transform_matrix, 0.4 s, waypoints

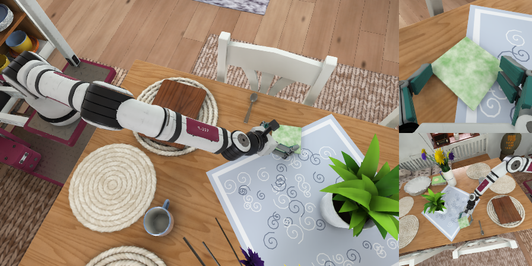R 1114 145 800, 55 57 -61, 77 -63 10, 104. Camera 1022 -261 1639, -20 36 -91, 93 35 -7
matrix: 0.329 0.770 0.547 1.114 0.524 -0.630 0.573 0.145 0.786 0.098 -0.610 0.800; gripper: 0.104

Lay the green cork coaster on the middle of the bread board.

matrix: 0.331 0.767 0.549 1.111 0.522 -0.634 0.571 0.169 0.786 0.098 -0.610 0.799
